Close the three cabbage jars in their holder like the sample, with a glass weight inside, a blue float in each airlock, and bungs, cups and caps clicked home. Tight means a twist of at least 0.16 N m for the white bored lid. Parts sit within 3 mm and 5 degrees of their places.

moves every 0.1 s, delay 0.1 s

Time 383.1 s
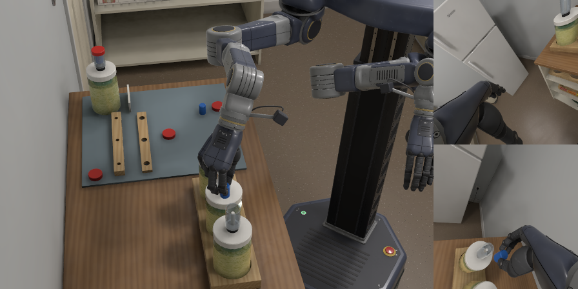C543 R508752489500600500450500413014t515532624i524561626m506561625r490542556l478542551e510724586 L620768519500600500522500598096t515512623i521394624m504394625r487393622l472396602e578752587

R506505493
R502504498
R501502500
hold
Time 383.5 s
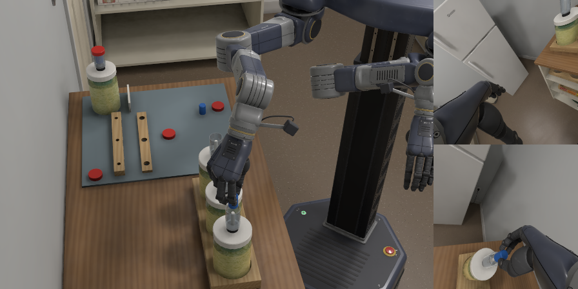C543 R512754484500600500450500413013t515532625i524561626m506561625r490543556l478542551e515724582 L620768519500600500522500598096t515512623i521394624m504394625r487393622l472396602e578752587

Rt501510497
Rt501508497i499494498m500496498
hold
Rt501509498
Rm500497499
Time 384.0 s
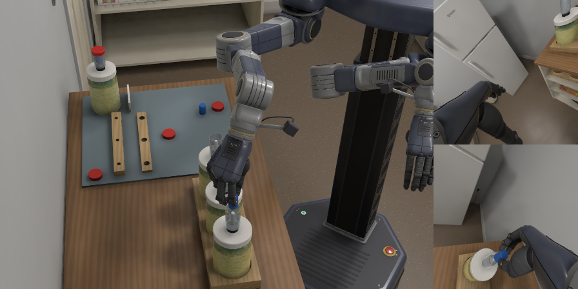C543 R512754483500600500450500413014t515532624i525560625m506560625r490543556l478542551e514724582 L620768519500600500522500598096t515512623i521394624m504394625r487393622l472396602e578752587

hold
hold
R501499502
hold
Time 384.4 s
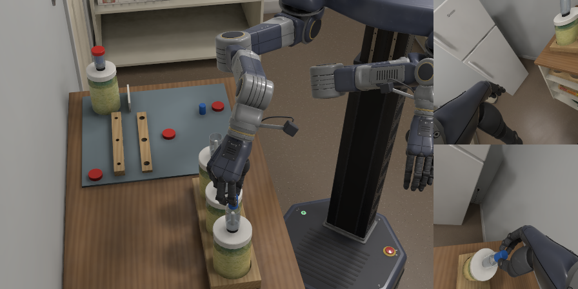C543 R512754483500600500450500413014t515532625i525560625m506561625r490543556l478542551e514724582 L620768519500600500522500598096t515512623i521394624m504394625r487393622l472396602e578752587

hold
hold
R502503501500500502500t501508498i498496499r500500501
R503507501499500503500t501507498m501498499l501499501
R503510501r500499502
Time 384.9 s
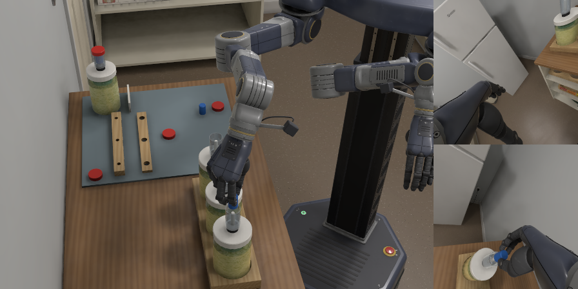C543 R512755484499600500450499413014t515532625i524560626m506561625r490543556l478542551e514725582 L620768519500600500522500598096t515512623i521394624m504394625r487393622l472396602e578752587

R501510501t501506498l501499502
R501510501r500499502
R501510501t501506499i499496499
R501506501r500500501l500500501
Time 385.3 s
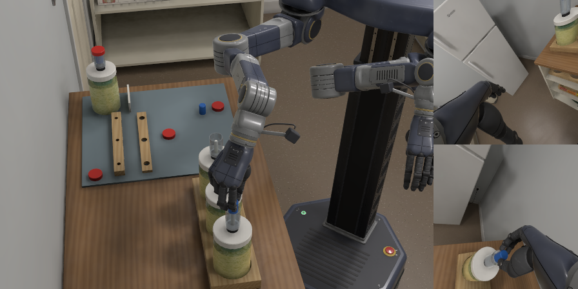C543 R512759484498600499450498413015t515531624i524561626m507561625r490542558l479541553e513727583 L620768519500600500522500598096t515512623i521394624m504394625r487393622l472396602e578752587

R501502501t501506499m500498499r500500501
Rl500500501
hold
hold
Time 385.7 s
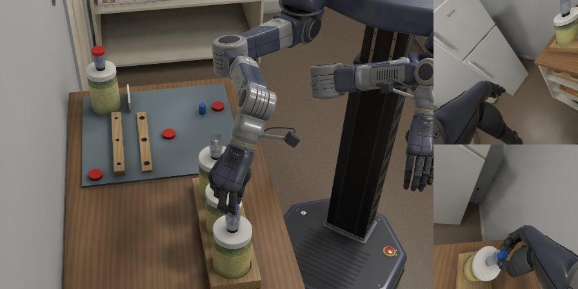C543 R512761484498600499450498413015t515531625i524561626m507561625r490542560l478541554e512728583 L620768519500600500522500598096t515512623i521394624m504394625r487393622l472396602e578752587

Rt500503500i500498500m500499500
Rt500499500i500499500m500499500
Rt500499500i500502500m500502500
Rt500497500i500503500m500503500
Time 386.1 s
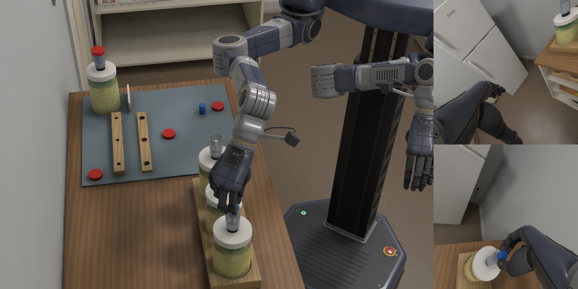C543 R512761484498600499450498413016t515530625i524561626m507561625r490542560l478541554e512728583 L620768519500600500522500598096t515512623i521394624m504394625r487393622l472396602e578752587

Rt500497500i500505500m500505500
Rt500493499i500509499m500508500r500500501l500500501
Rt500487499i500515499m500515500r500499503l500500502
Rt500486499i500515499m500514500r500499504
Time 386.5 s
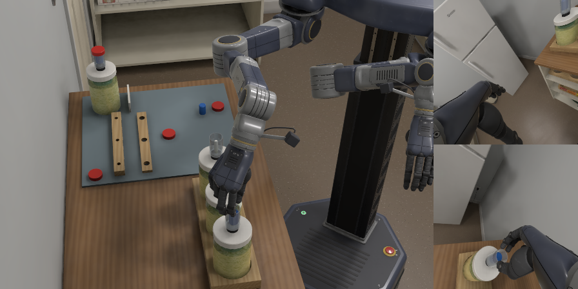C543 R512761484498600499450498413029t515525625i524569626m507569625r490542561l478540555e512728583 L620768519500600500522500598096t515512623i521394624m504394625r487393622l472396602e578752587

Ri500509500r500498503l500500502
Rr500500502
Rr500500502l500500502
hold
hold
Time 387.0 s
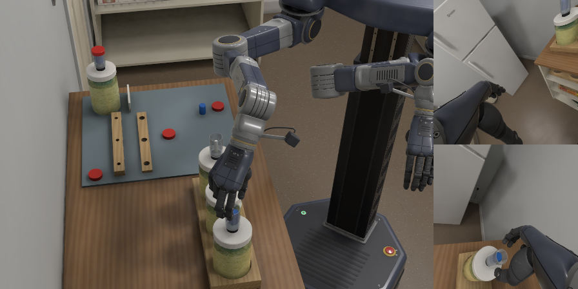C543 R512761484498600499450498413054t515512624i524581625m507581625r490540565l478540558e512728583 L620768519500600500522500598096t515512623i521394624m504394625r487393622l472396602e578752587

Rl501499501
R498497503
R494492507500501500500e497494504
R486491514e490494511
R477496522500502500500e483499518
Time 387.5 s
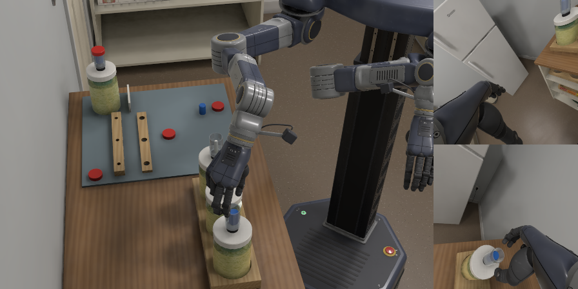C543 R510759485497600499449498414054t515512624i524581625m507581625r490540566l479539559e511727584 L620768519500600500522500598096t515512623i521394624m504394625r487393622l472396602e578752587

R469503528500503500500e478504524
R464508533500503500500e476507528
R461511534500503499500e476510533
R461513534500503499500e479512532
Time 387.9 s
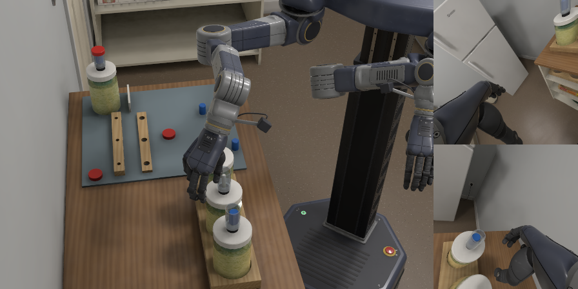C543 R495761498497600499446498416054t515512624i524581625m507581625r490540566l479539559e502728595 L620768519500600500522500598096t515512623i521394624m504394625r487393622l472396602e578752587

R462514534501503500500e483512531
R463516534501503500500e485513532
R463517534e487514530
R463517533500503500500e489513530
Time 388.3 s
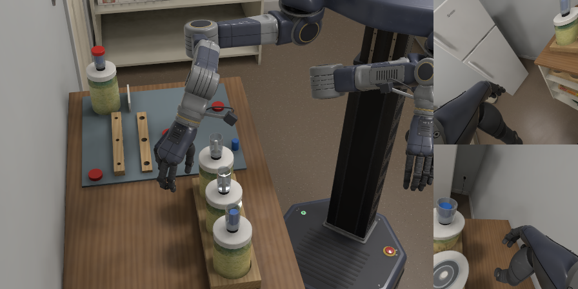C543 R478768513498600499442498418054t515512624i524581625m507581625r490540566l479539559e493733610 L620768519500600500522500598096t515512623i521394624m504394625r487393622l472396602e578752587

R463518533500504499500e491512529
R464517533500503500500
R464520533500503500500
R464519532500503500500
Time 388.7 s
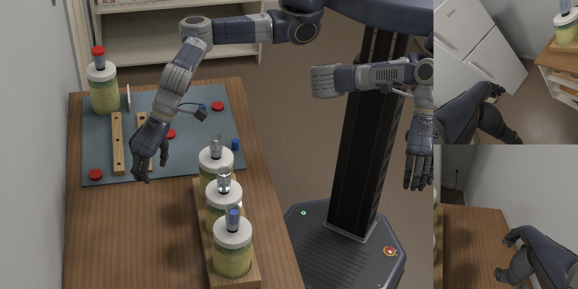C543 R461777527499600500439499421054t515512624i524581625m507581625r490540566l479539559e489739624 L620768519500600500522500598096t515512623i521394624m504394625r487393622l472396602e578752587

R463520532500503500500e498511520
R464521533500503500500
R464522533500503500500
R465522532500503500500
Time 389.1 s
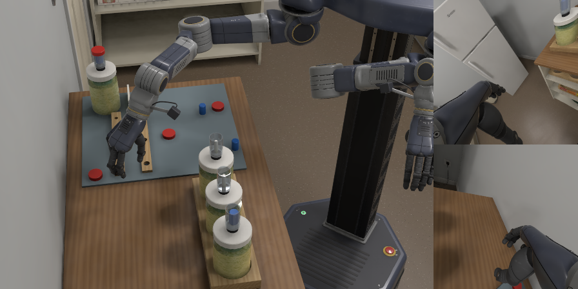C543 R444786542499600500435499424054t515512624i524581625m507581625r490540566l479539559e488745634 L620768519500600500522500598096t515512623i521394624m504394625r487393622l472396602e578752587

R465523531500503500500e501511509
R466524531500503500500e501509507
R466525531
R468526530500502500500
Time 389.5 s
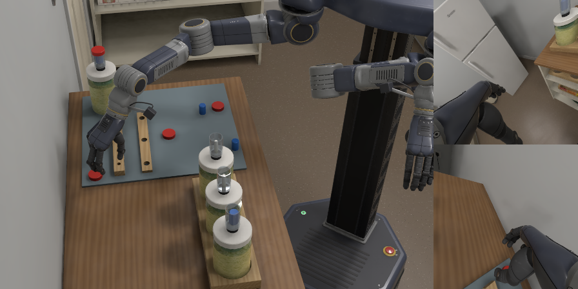C543 R428797555500600500432500427054t515512624i524581625m507581625r490540566l479539559e489751640 L620768519500600500522500598096t515512623i521394624m504394625r487393622l472396602e578752587

R472525526500503500500
R478524520
R486519513500501501500
R494514507
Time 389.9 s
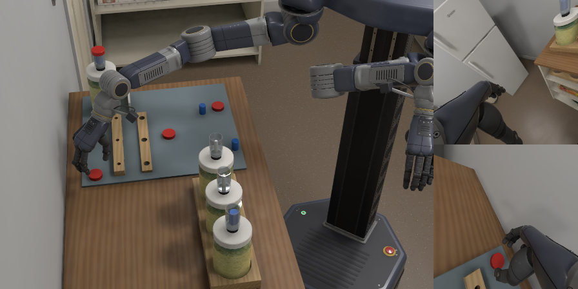C543 R416809566501600500430500429054t515512624i524581625m507581625r490540566l479539559e490756639 L620768519500600500522500598096t515512623i521394624m504394625r487393622l472396602e578752587

R498507503
R500503501
hold
R502499501
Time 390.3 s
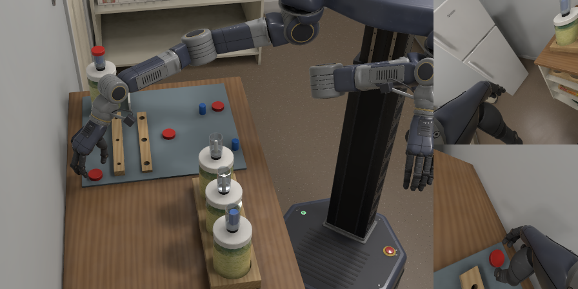C543 R415812567500600500430500429054t515512624i524581625m507581625r490540566l479539559e491758638 L620768519500600500522500598096t515512623i521394624m504394625r487393622l472396602e578752587

hold
hold
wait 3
R502498499
hold
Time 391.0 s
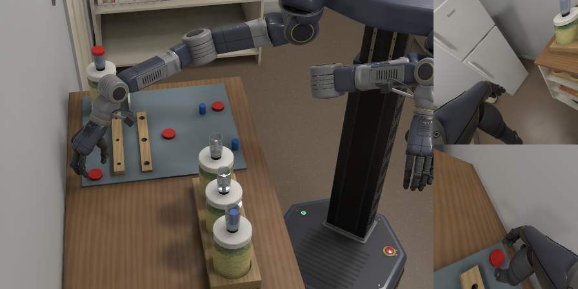C543 R415812567500600500430500429054t515512624i524581625m507581625r490540566l479539559e491758638 L620768519500600500522500598096t515512623i521394624m504394625r487393622l472396602e578752587

hold
hold
R504489499
R508479497
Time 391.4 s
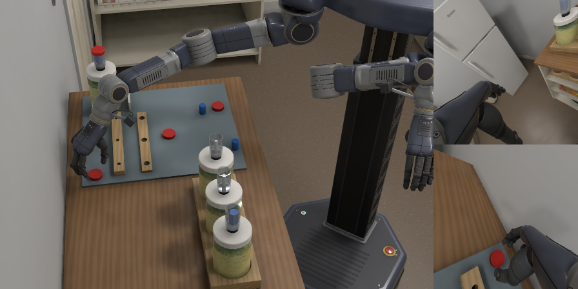C543 R415812567500600500430500429054t515512624i524581625m507581625r490540566l479539559e491758638 L620768519500600500522500598096t515512623i521394624m504394625r487393622l472396602e578752587

R515471491e496486505
R522467485500499500500e496483505
R529465479
R535466475500498500500
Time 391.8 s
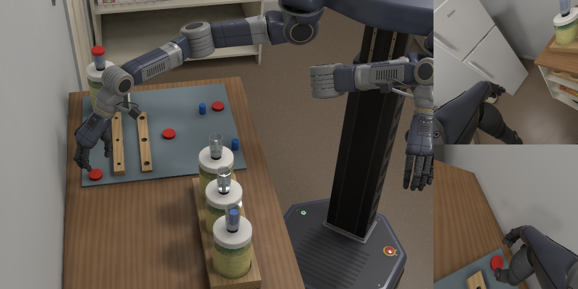C543 R420801563500600500430500429054t515512624i524581625m507581625r490540566l479539559e490753641 L620768519500600500522500598096t515512623i521394624m504394625r487393622l472396602e578752587

R538468473500497500500
R538471473e497485491
R539473472500498499500e497483487
R540474471500497500500e498485485
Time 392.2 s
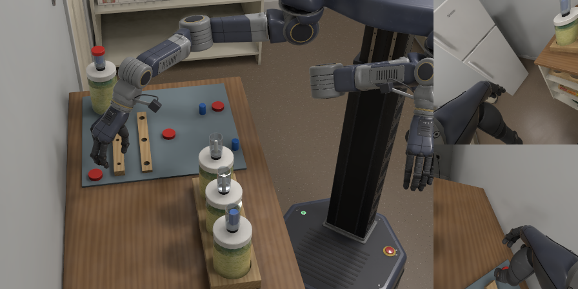C543 R436787551499600500432499427054t515512624i524581625m507581625r490540566l479539559e489747640 L620768519500600500522500598096t515512623i521394624m504394625r487393622l472396602e578752587

R541475471500497500500e499486483
R541476471e500487480
R541477471500498500500e500485477
R542478470500497500500
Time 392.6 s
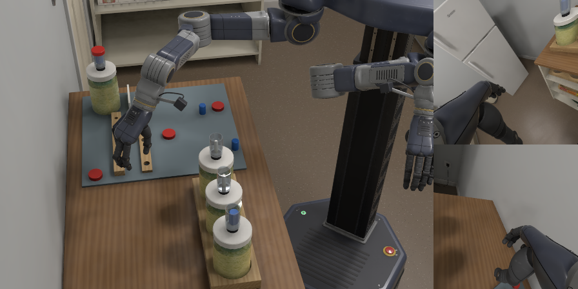C543 R453777538500600500434500424054t515512624i524581625m507581625r490540566l479539559e488740634 L620768519500600500522500598096t515512623i521394624m504394625r487393622l472396602e578752587

R542479470500497500500
R542479470500498500500
R542481470500498499500e507484470
R542482470500497500500
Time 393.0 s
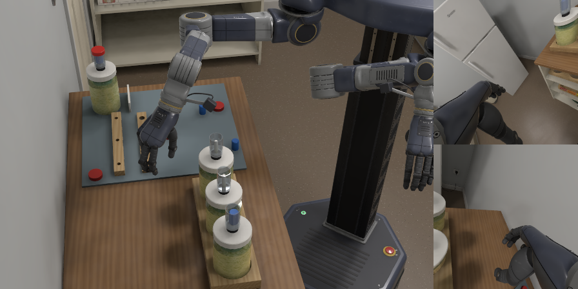C543 R471768525499600500437500422054t515512624i524581625m507581625r490540566l479539559e490735622 L620768519500600500522500598096t515512623i521394624m504394625r487393622l472396602e578752587

R543483470500497500500
R543484469500498500500
R543484469500498500500e518486463
R544486469500497500500e520487465
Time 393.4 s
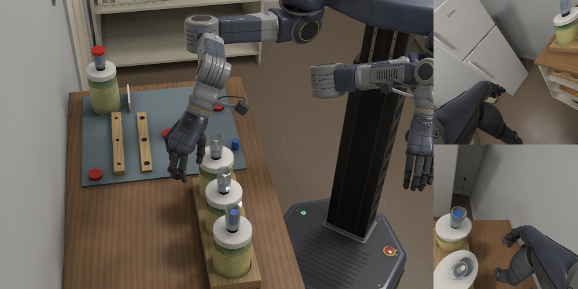C543 R489760511500600500440500420054t515512624i524581625m507581625r490540566l479539559e495729608 L620768519500600500522500598096t515512623i521394624m504394625r487393622l472396602e578752587

R543488469e522492466
R542491470500498500500e524495467
R537497475500498500500e523496470
R529501480499498500500e518499478
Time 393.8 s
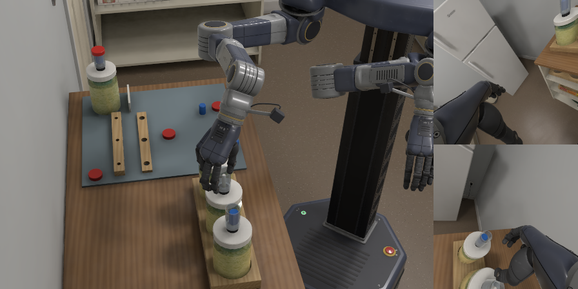C543 R508755497500600500443501418054t515512624i524581625m507581625r490540566l479539559e504724593 L620768519500600500522500598096t515512623i521394624m504394625r487393622l472396602e578752587

R518505488
R509507495
R504505499500500500500
R502502500
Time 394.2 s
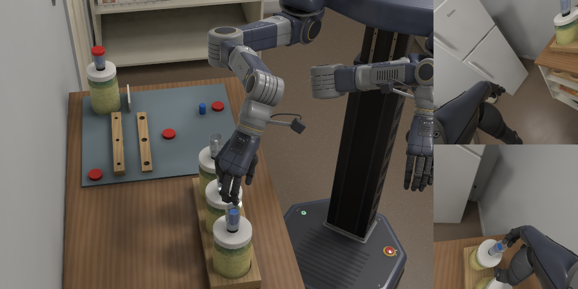C543 R516757491500600500445500417054t515512624i524581625m507581625r490540566l479539559e509725587 L620768519500600500522500598096t515512623i521394624m504394625r487393622l472396602e578752587

hold
hold
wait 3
R500500502
hold
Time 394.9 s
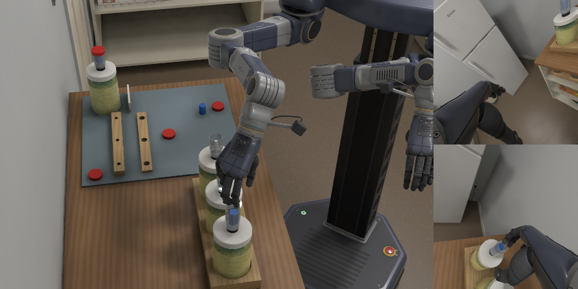C543 R516758490500600500445500417054t515512624i524581625m507581625r490540566l479539559e509725587 L620768519500600500522500598096t515512623i521394624m504394625r487393622l472396602e578752587

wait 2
Ri499501500m500499500
Rt500495501i498508501m499490497
Rt500486501i495516501m498471480
Rt500480500i494521499m499466461
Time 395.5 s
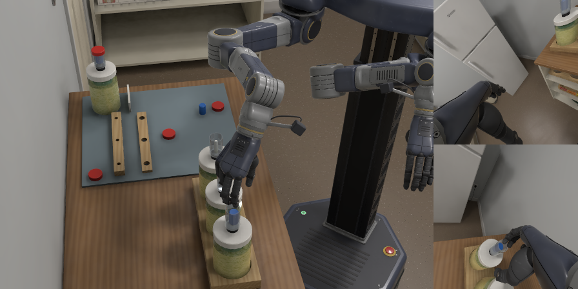C543 R516758491500600500445500417055t515511624i523583626m506578624r490540566l479539559e509725587 L620768519500600500522500598096t515512623i521394624m504394625r487393622l472396602e578752587

Rt501482498i494516497m501477457
hold
hold
Rm500500496
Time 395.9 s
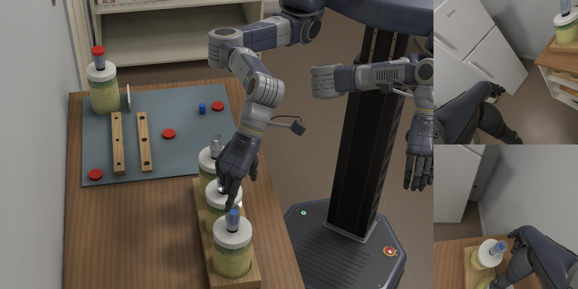C543 R516758491500600500445500417070t515490623i516605624m506544578r490540566l479539559e509725587 L620768519500600500522500598096t515512623i521394624m504394625r487393622l472396602e578752587

Rm500500498
Rt499513502i499492502
Rt499517502i499488502
Rt500515501i500488501
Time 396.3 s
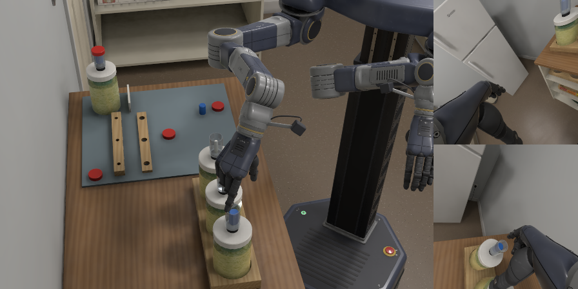C543 R516758491500600500445500417062t515495624i515601625m506544574r490540566l479539559e509725587 L620768519500600500522500598096t515512623i521394624m504394625r487393622l472396602e578752587

Rt500510500i500489500
Rt500509500i500490500
Rt500505500i500490500
Rt500504500i500496500
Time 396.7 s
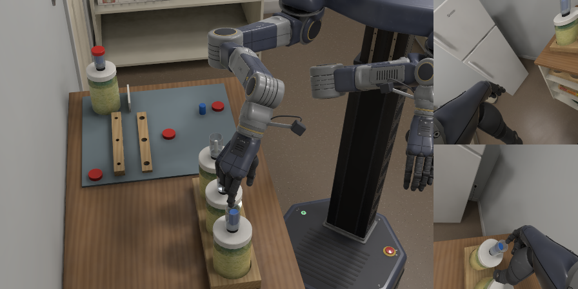C543 R516758491500600500445500417040t515510625i515586626m506544574r490540566l479539559e509725587 L620768519500600500522500598096t515512623i521394624m504394625r487393622l472396602e578752587

Rt500498500i500501500
Rt500503500i500497500m500500499r500500499
Rt500501500i500497500m500499500r500500501
Rr500501500
Rt500505499i500494499m500500497r500500498l500500498
Rt500500499i500498500m500501500r500500499l500499500
